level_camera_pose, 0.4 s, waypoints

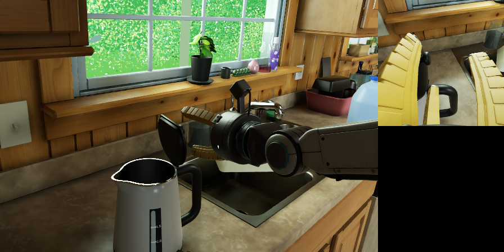R 35 229 625, -51 19 84, 82 -21 54, 70. Camera 520, 2 34 94, 100 -5 0
R509557406449519584582479554070

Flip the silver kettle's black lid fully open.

R517546400457545579581481555101
